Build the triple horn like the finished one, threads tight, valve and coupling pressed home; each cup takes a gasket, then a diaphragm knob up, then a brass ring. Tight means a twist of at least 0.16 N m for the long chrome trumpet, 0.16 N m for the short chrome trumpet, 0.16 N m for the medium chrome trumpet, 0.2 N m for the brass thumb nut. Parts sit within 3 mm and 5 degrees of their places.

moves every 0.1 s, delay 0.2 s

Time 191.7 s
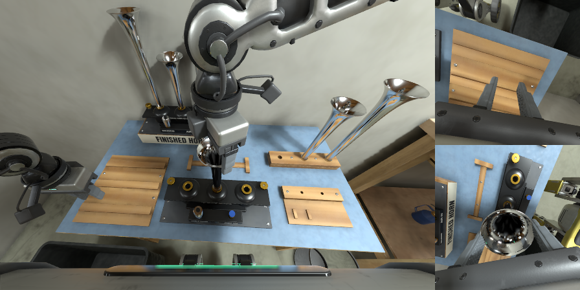C552 R498571298500600500545500411079e566492298 L407612288500600500400500497036e369536231 E500552

hold
hold
R500499500500486500500
R500500500500463500500
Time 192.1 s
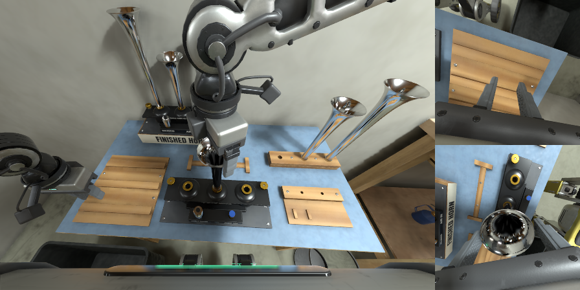C552 R498572298501600500545500411092e565492298 L407612288500600500400500497036e369536231 E500552

R499500500500447501500
R499500500500442500500
R500500500500441500500e503514507
R500500500500440500500
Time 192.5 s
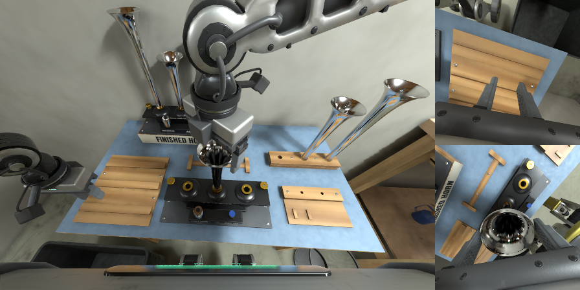C552 R497571298500600500579500439092e567496300 L407612288500600500400500497036e369536231 E500552

R500500500500440500500
R500500500500440500500
R500500500500440500500
R500500500500441500500e501512504
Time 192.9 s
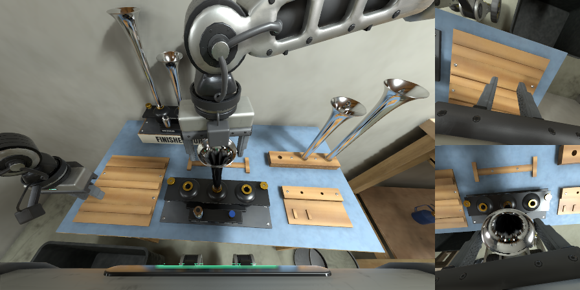C552 R497571298500600500598500522092e568503303 L407612288500600500400500497036e369536231 E500552

R500500500500441500500
R500500500500440500500
R500500500500440500500
R500501500500441500500
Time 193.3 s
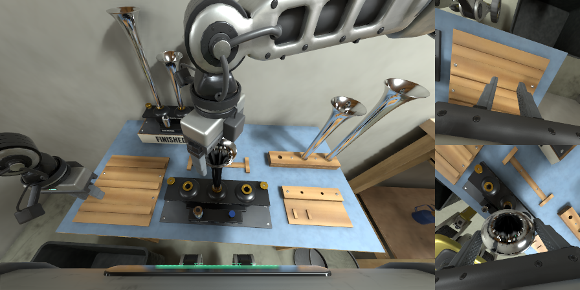C552 R497571298500600500547500588092e569508305 L407612288500600500400500497036e369536231 E500552

R500501500500441499500e500509503
R500500500500440500500
R500500500500440500500
R500500500499441500500
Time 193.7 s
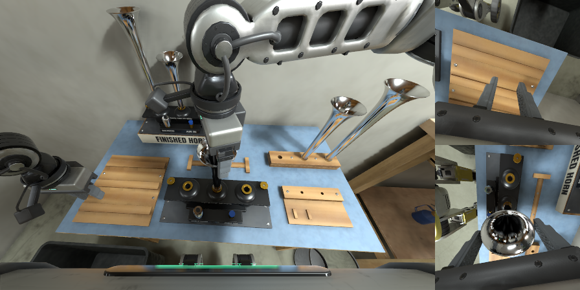C552 R497571298500600500463500593092e569514307 L407612288500600500400500497036e369536231 E500552

R500500500500441500500
R500500500500440500500e500508502
R500500500500440500500
R500500500500440500500
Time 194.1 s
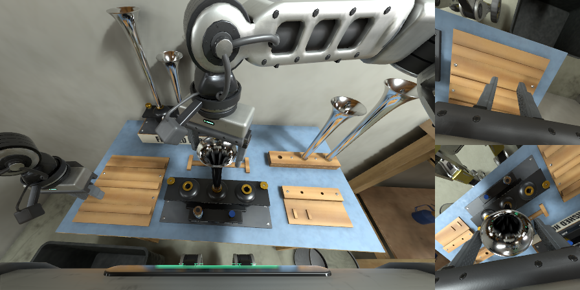C552 R497571298500600500405500531092e569519308 L407612288500600500400500497036e369536231 E500552

R500500500500440500500
R500500500500441499500
R500500500500441500500e498506501
R500501500500440500500
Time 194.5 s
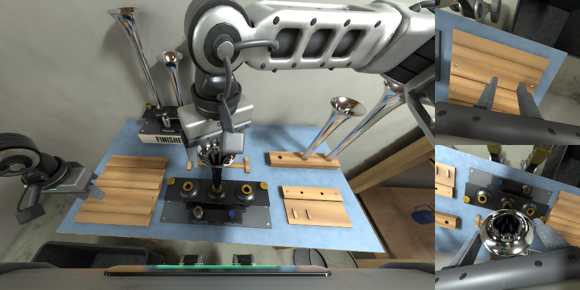C552 R498572298500600500415500447092e569523309 L407613288500600500400500497036e369536231 E500552

R500500500500453500500
R500500500500476500500
R500500500500494500497
hold
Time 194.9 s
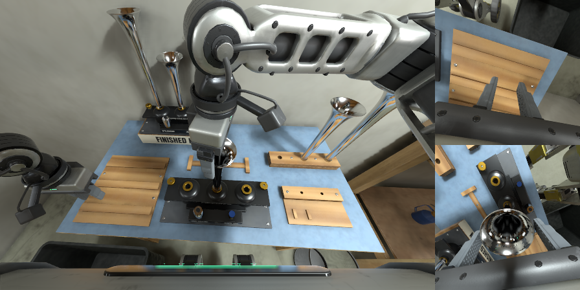C552 R497572298500600500479500402092e568526309 L407613288500600500400500497036e369536231 E500552

R500500500500501500497
hold
R500500500500500500497
hold
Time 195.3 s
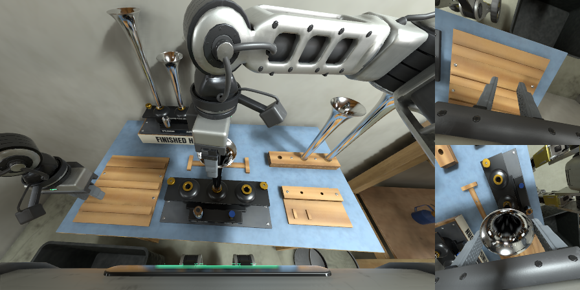C552 R497572298500600500484500401086e568526309 L407613288500600500400500497036e369536231 E500552

R500500500500500500497
hold
R500500500500500500497
hold
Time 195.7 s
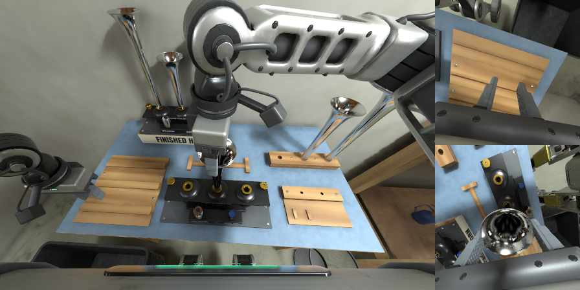C552 R497572298500600500484500401080e568526309 L407613288500600500400500497036e369536231 E500552

R500500499500500500497
hold
R500500500500513500500
R500500500500536500500
R500500500500553500500e502492499
